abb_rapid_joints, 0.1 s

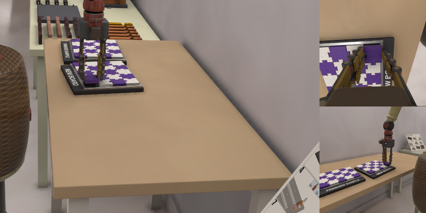R joints -13 -1 44 113 0 24 102, 407 87 63, 0 0 -100, -100 -1 0, 44. Torso joints 272. Base. Camera 59 -1533 659, 32 86 -39, 95 -31 9
MoveAbsJ [-12.9,-1.4,44.3,113.0,0.1,24.0,102.3], vmax, fine, tool0;
g_MoveTo 44.3;
Set_torso [272.5];
Set_base [0.0,0.0,0.0];

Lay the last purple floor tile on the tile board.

MoveAbsJ [-12.8,-1.0,44.5,112.8,0.1,23.7,102.2], vmax, fine, tool0;
g_MoveTo 39.6;
Set_base [0.1,-0.1,0.0];
